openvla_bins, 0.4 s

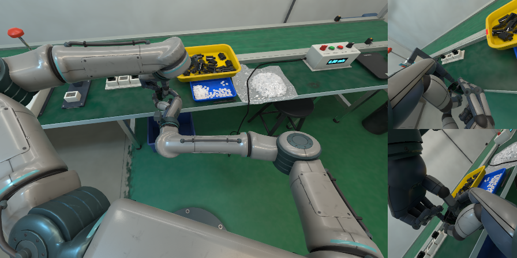R -125 -135 597, -67 -60 44, 75 -55 38, 29, tips 14 24 122, 24 68 123, 6 69 123, -8 29 64, -17 31 57. L -127 -140 588, -6 54 84, 70 62 -36, 18, tips 15 -22 122, 15 -73 123, 6 -36 87, -9 -31 78, -18 -32 70. Camera 573, 0 -54 -84

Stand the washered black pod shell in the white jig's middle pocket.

128 128 128 128 128 128 40 128 128 128 128 128 128 128 128 128 128 128 128 128 128 128 128 128 128 128 128 128 21 128 124 128 128 130 128 128 128 128 128 128 128 128 128 128
